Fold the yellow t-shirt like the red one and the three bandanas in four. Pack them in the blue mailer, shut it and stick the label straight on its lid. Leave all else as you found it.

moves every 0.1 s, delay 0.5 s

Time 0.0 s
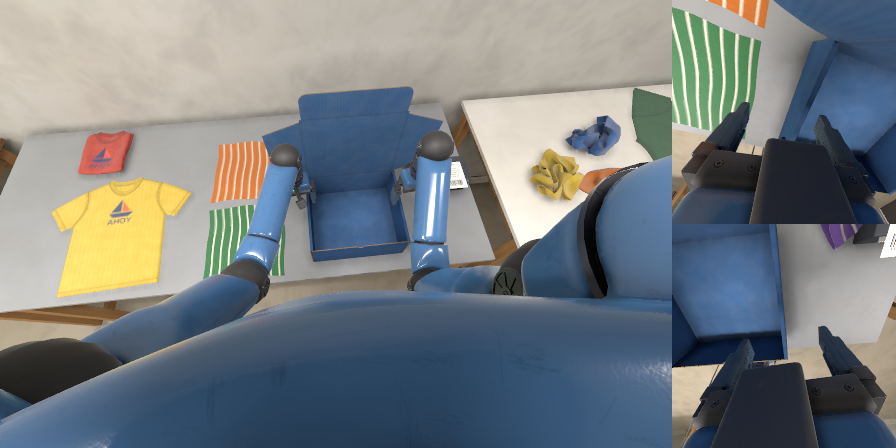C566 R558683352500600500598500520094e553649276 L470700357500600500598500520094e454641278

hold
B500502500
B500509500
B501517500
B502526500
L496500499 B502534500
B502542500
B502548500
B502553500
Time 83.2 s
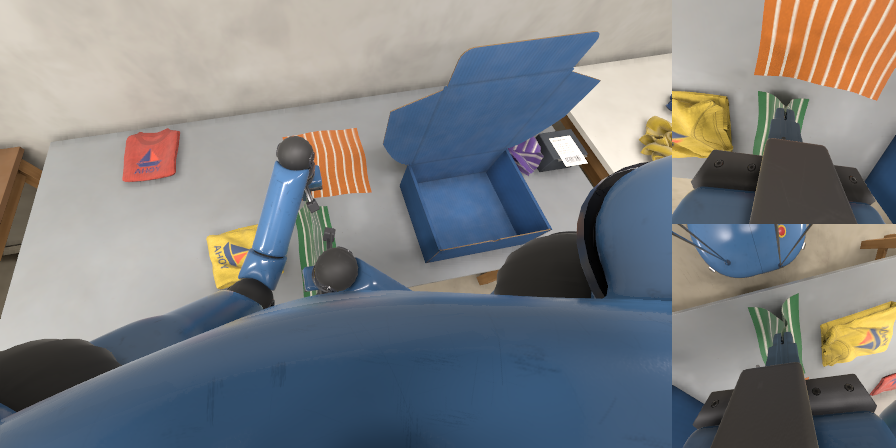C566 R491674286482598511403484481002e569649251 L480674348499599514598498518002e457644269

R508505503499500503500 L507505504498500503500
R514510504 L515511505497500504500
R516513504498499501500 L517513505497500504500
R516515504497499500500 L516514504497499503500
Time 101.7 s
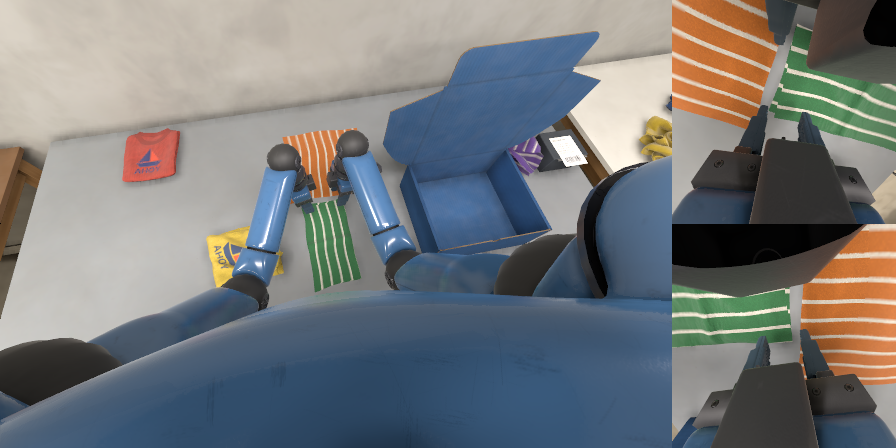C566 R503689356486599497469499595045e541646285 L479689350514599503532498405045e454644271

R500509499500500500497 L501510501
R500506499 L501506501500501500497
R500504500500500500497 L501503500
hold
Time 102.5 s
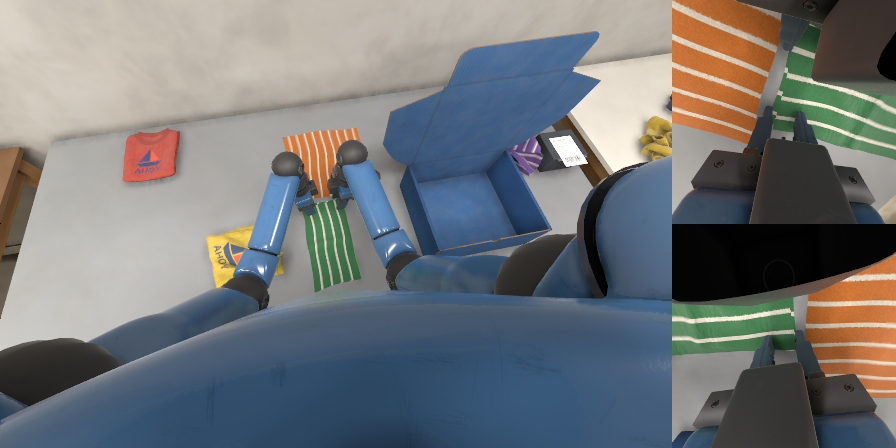C566 R504697355486599496469499595032e542647284 L480697350514599502532498405032e454644271

R500501500 L500500499500499500497
R499502500 L500502500500500500497
R499503499 L500503500500501500497
R500503499 L500503500500500500496
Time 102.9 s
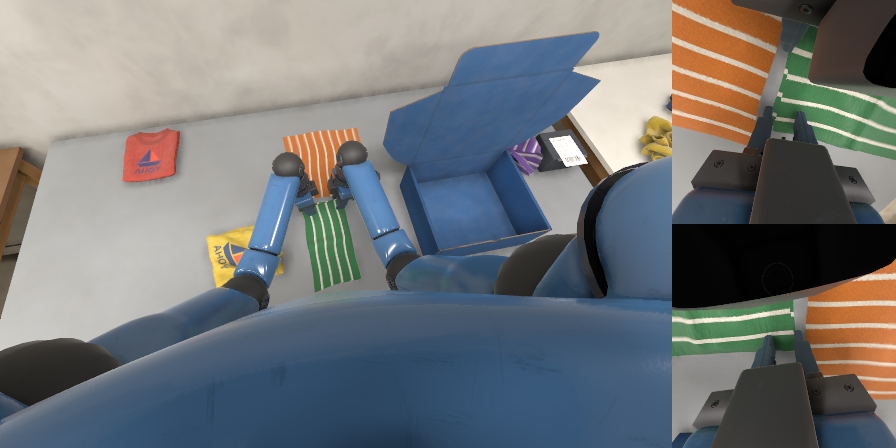C566 R504697356486599496469499595029e542647284 L481698351514599502531498405032e454644271

R500504499 L500503500500500500508
hold
hold
R500503499
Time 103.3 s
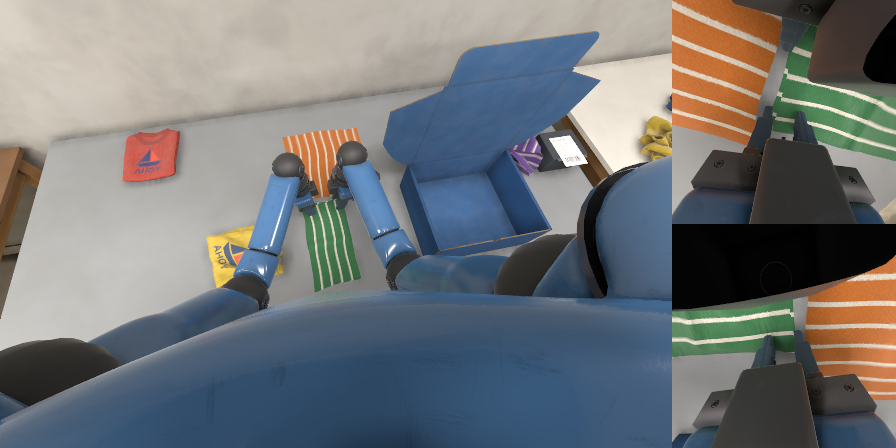C566 R503698356486599497469499595029e541647284 L481698350514599503532498405032e454644271

hold
hold
hold
hold
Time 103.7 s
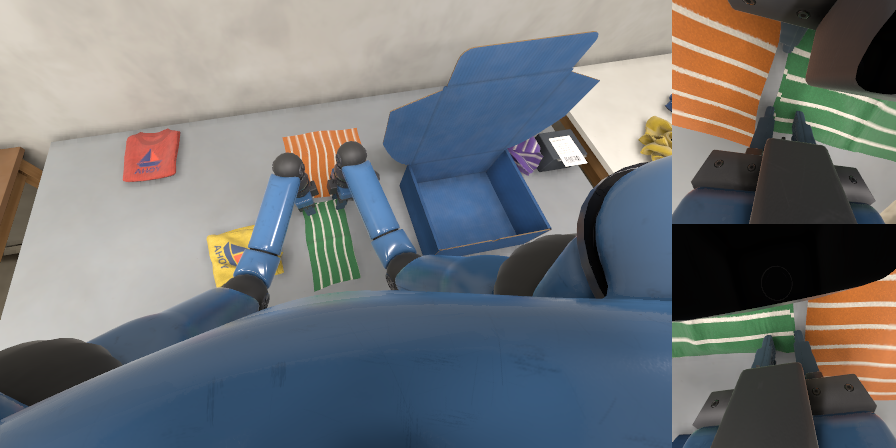C566 R503698356486599497469499595029e541647285 L480698351514599503532498405028e454644272

R500503500500500501497 L500503500500500500497
hold
R500504499
R500504499500500500508 L500503500500500500497
R500503500500500500497
L500503500500500500497
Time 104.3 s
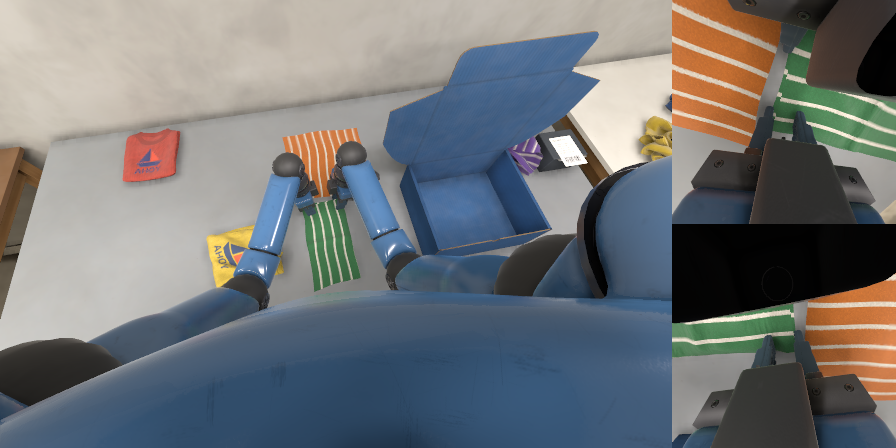C566 R503698356487599497469499595029e541647284 L480698351514599503531498405030e454644272

hold
L500503500500500499497
R500504500500500500497
L500503500500500500497
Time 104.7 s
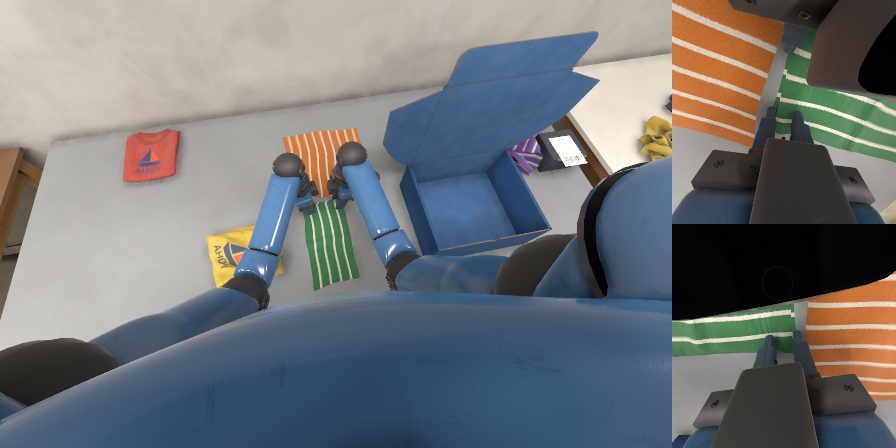C566 R503698356486599497469499595026e541647284 L481698351514599503531499405025e454644272

R500503500500500500497
L500503501500500500497
R500503500500500500497
L500503500500500500497
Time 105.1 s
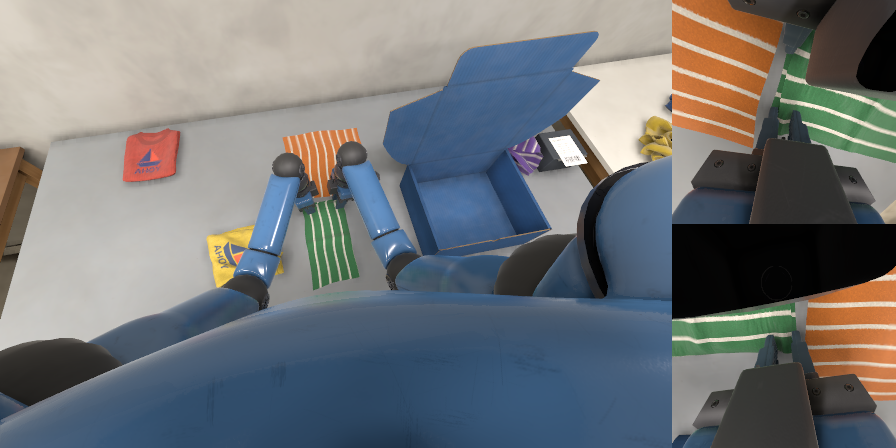C566 R503698356486599497469499595023e541647284 L481698351514599503531498405019e454644272

R500503500500500500497
L499503500500500500497
R500503500500500501497
L500503501500500500497
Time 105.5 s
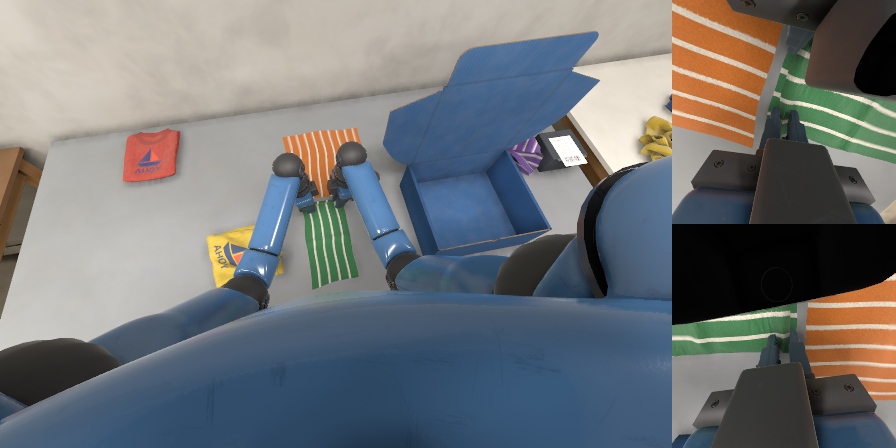C566 R503698356486599497469499595015e541647284 L481698351514599503532498405014e454644272

R500504500499500500497
R500503500
hold
hold
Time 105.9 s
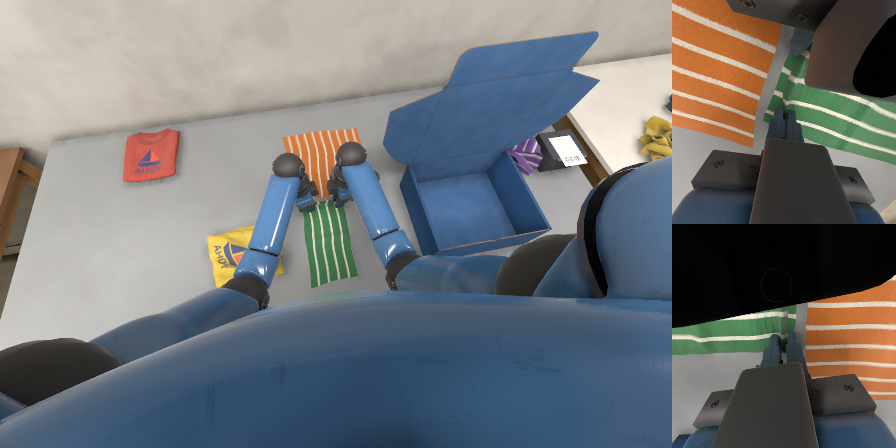C566 R503698356487599497469499595012e541647284 L481698351514599503532498405006e454644272

L499503500500500500508
R500504500500500500508
hold
R500503500
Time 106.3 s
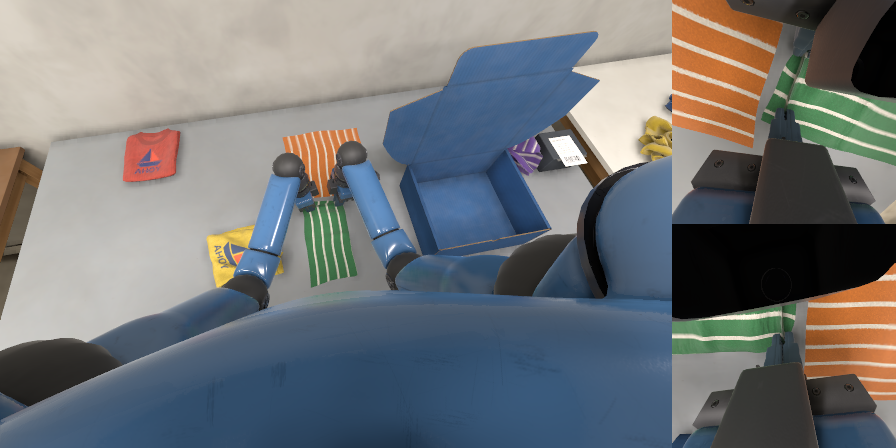C566 R503698356486599497469499595005e541647285 L481698351514599503532499405002e454644272

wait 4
R500504500
hold
hold
L499502500499500500532
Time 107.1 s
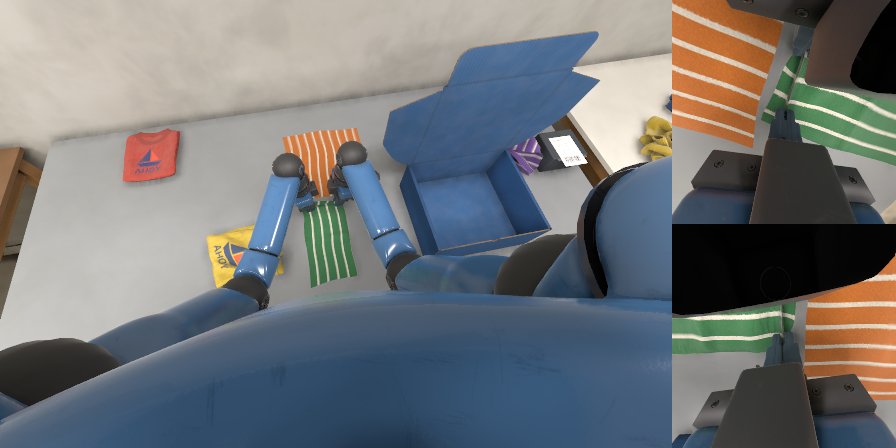C566 R503698356486599497469499595006e541647284 L481698351514599503531499405002e454644271

hold
L500502500
hold
hold
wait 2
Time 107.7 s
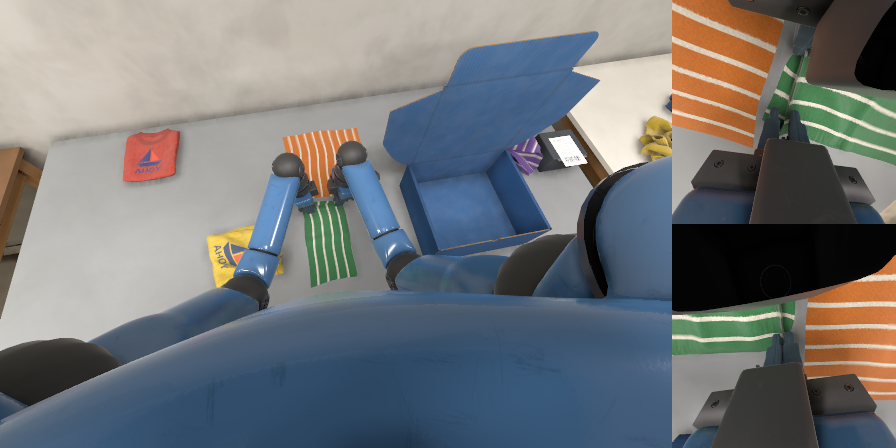C566 R503698356486599497469499595006e541647285 L480698351514599503531498405016e454644272

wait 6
L500503500499500500500
L500504500498500499500
L501504500498500499500
L501505500498500499500
hold
L500505499
hold
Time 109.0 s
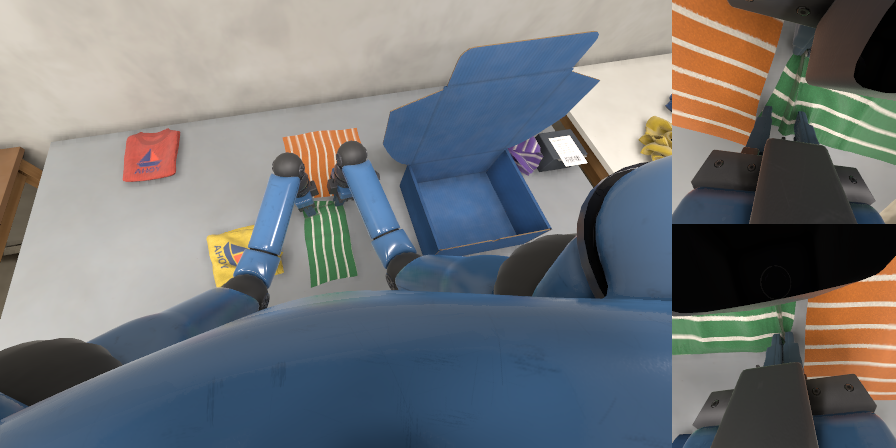C566 R503698356486599497469499595006e541647285 L481698351514599502531498405034e454644272

hold
L500505499499500500497
hold
hold
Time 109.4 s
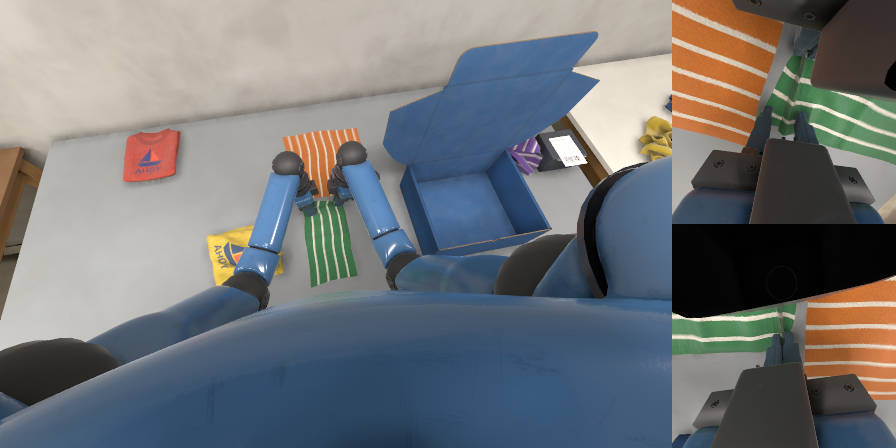C566 R503698356486599497469499595006e541647285 L481698351515599501532496405034e454643273

L500505499498501499508
hold
L500505499499500499497
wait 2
L500505500498500500508
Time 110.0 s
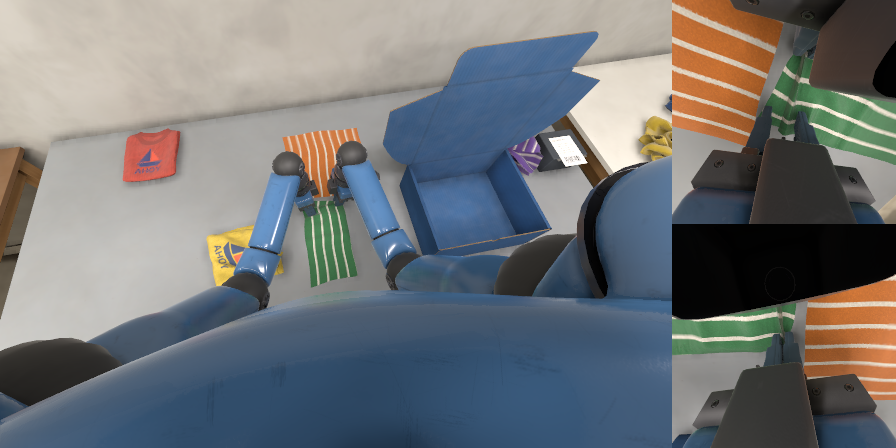C566 R503698356486599497469499595006e541647285 L481698351514599501532497405034e454643273

L500505499498500500497
hold
hold
hold
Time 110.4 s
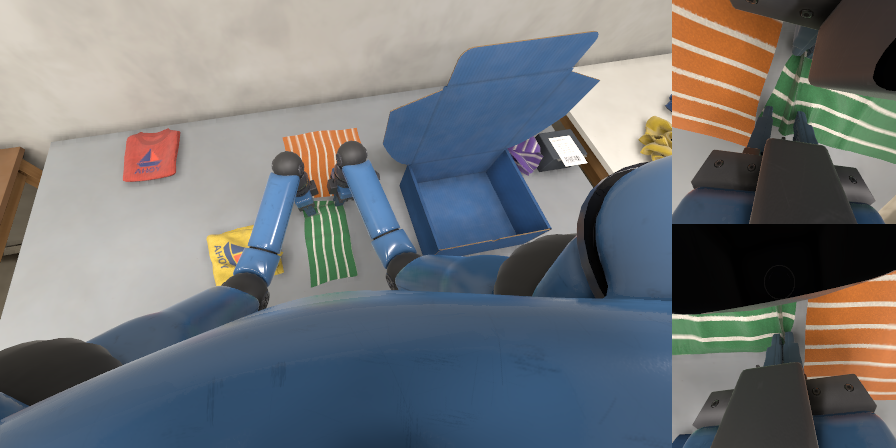C566 R503698356486599497469499595006e541647285 L481698351515599501531496405032e454644273

L500505499499500499497
hold
L500505499499500500497
hold
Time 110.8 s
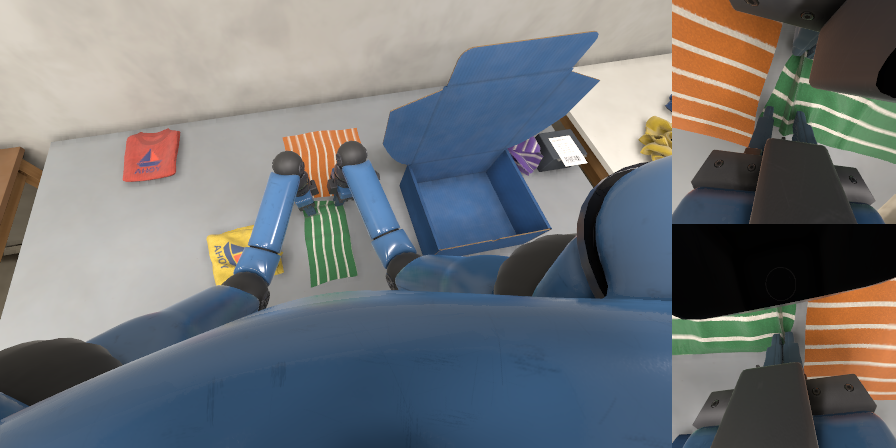C566 R503698356486599497469499595006e541647285 L481698351514599501531496405030e454643273

L500505499499500500497
hold
L500506499499500499497
hold
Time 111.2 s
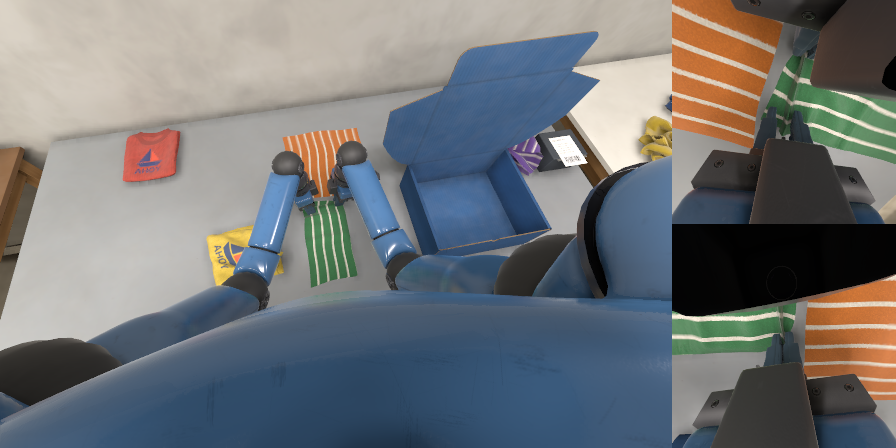C566 R503698356486599497469499595006e541647285 L481698351515599501531496405023e454643273

L500506498499500500497
hold
L500505499498500500497
hold
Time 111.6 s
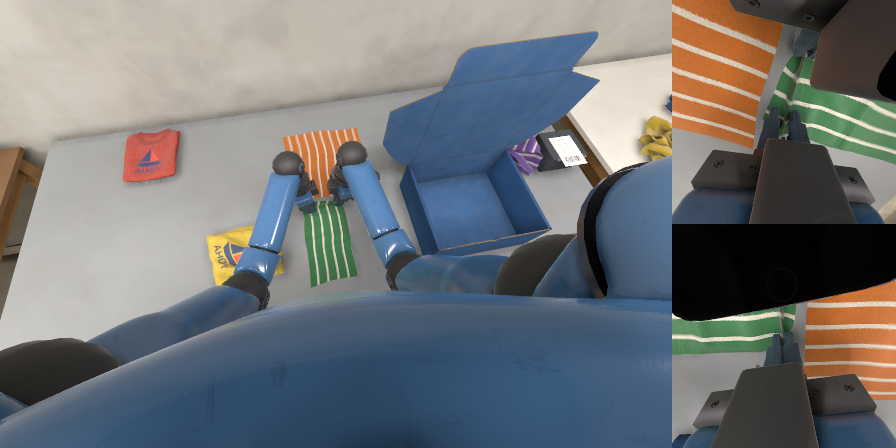C566 R503698356486599497469499595006e541647285 L481698351514599501531497405017e454643273

L500506499499500499497
L500505499
L499505499
hold
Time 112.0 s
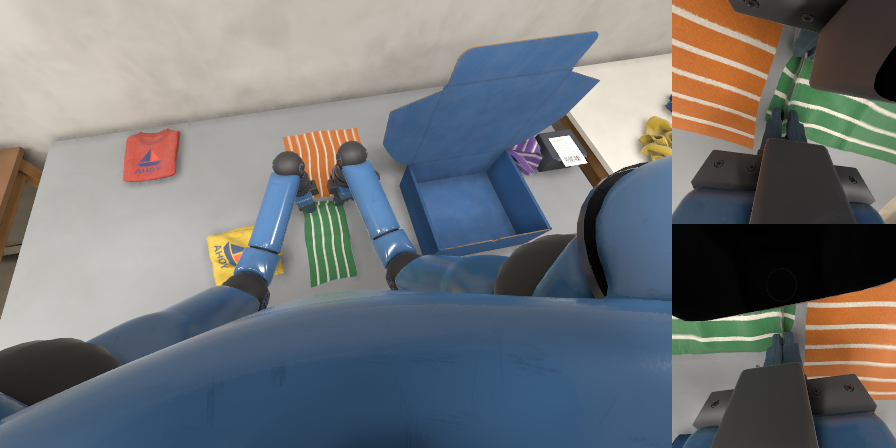C566 R503698356486599497469499595006e541647285 L481698351514599501531497405012e454643273

hold
hold
hold
hold
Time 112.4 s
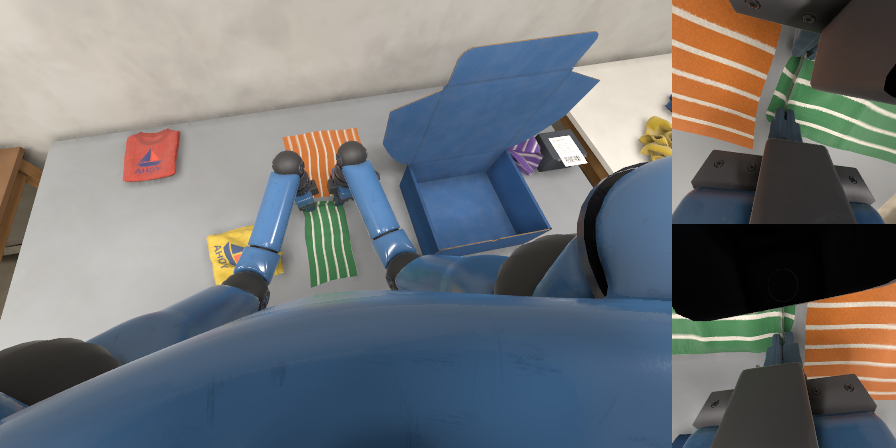C566 R503698356486599497469499595006e541647285 L481698351515599500531496405002e454643273

hold
hold
hold
L499506499
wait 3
R500502500500500500505 L499504499500499500497
R500500499 L499502499
R500497499 L500498498
R500493498500500500505 L500493498500500500505
R500488497500500500505 L500487497
R501484495500500500505 L500484495
R502483492501500500500 L501483492501501501500
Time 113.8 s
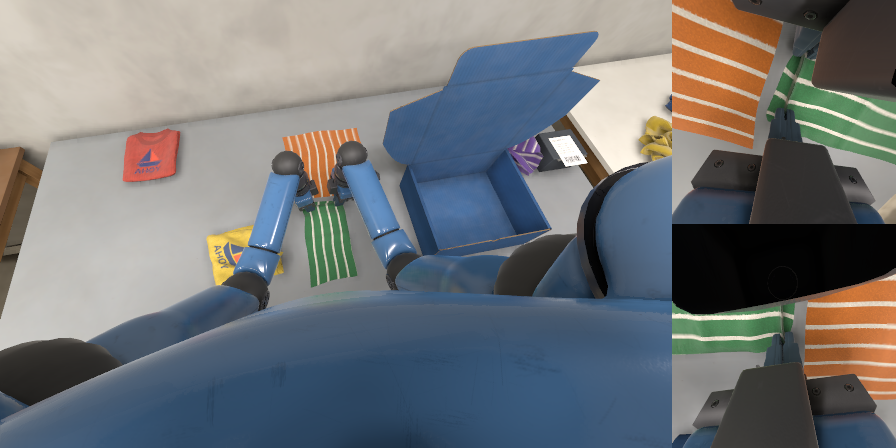C566 R503698356486599497469498595006e541647284 L481698351515599501531496405002e454643273

R502483489 L502483490
R502484488501500500500 L502484488501500501500
R502485487502501501500 L501485486502500501500
R502486485 L502487485502500500500
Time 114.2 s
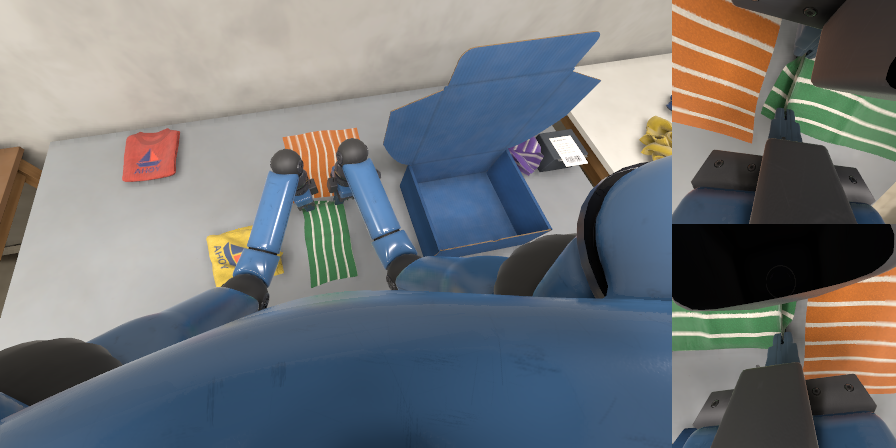C566 R503693355486599497469498595002e542647283 L481694349515599501532496405002e454644271

R502488484502500500500 L502488483502500500500
R503490483502500500500 L502489483502500501500
R503491483502501500500 L502491482502500501500
R503492482502501500500 L503492482502500501500
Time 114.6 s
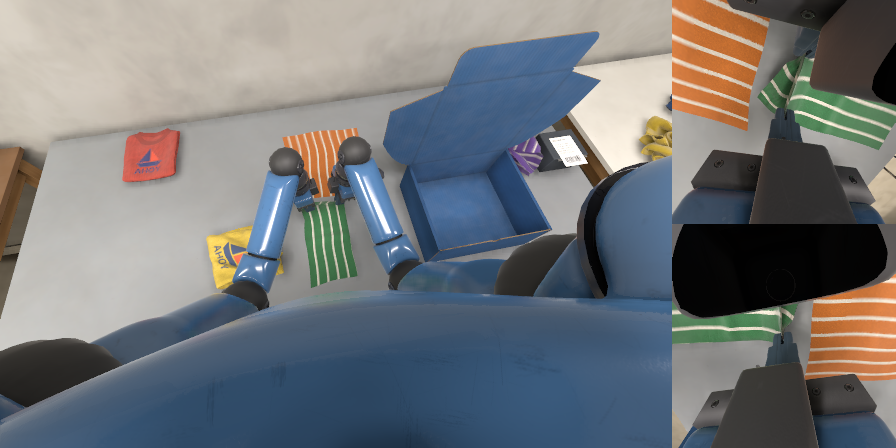C566 R504686350486599499469496595002e543648280 L482687345514599503531498405002e454645268

R503493482 L503493481503501501500
R502494481502500501500 L502494481503501501500
R502496481502500501500 L502496480502500501500
R503497481502501501500 L502497480502500501500
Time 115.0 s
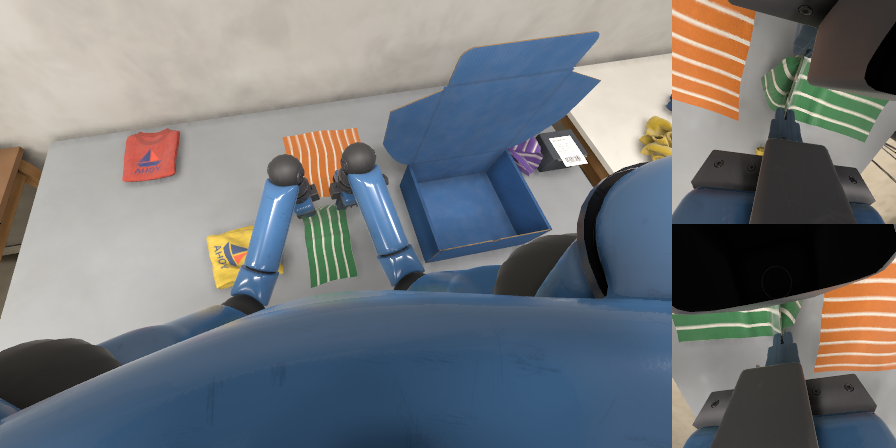C566 R505681343485599503470493595002e545649274 L483681337513599506531502405002e453647262

R503498481502501501500 L503498481503500500500
R503499480503501500500 L503499480503500500500
R503500480 L502501480502500501500
R503501481502500500500 L502502480502501501500
